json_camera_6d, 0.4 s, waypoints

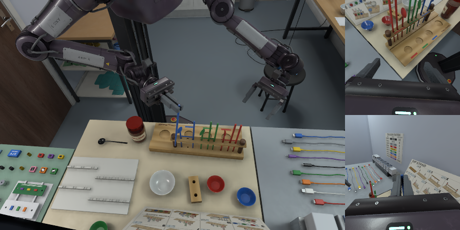R 17 -24 652, 69 58 -43, -72 47 -52, 5. L 348 -28 859, -51 80 32, -58 -60 55, 110. Base. Camera 831, -9 -63 -77
{"right": {"position": [0.017, -0.024, 0.652], "rotation": [0.101, -0.663, -0.742, -0.716, 0.469, -0.517], "gripper": 0.005}, "left": {"position": [0.348, -0.028, 0.859], "rotation": [-0.635, -0.096, -0.767, -0.579, -0.599, 0.554], "gripper": 0.110}, "base": [0.000, 0.000, 0.000]}

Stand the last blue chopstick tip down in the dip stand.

{"right": {"position": [0.040, -0.038, 0.701], "rotation": [-0.026, -0.604, -0.796, -0.624, 0.632, -0.459], "gripper": 0.000}, "left": {"position": [0.348, -0.028, 0.859], "rotation": [-0.635, -0.096, -0.767, -0.579, -0.599, 0.554], "gripper": 0.110}, "base": [0.000, 0.000, 0.000]}
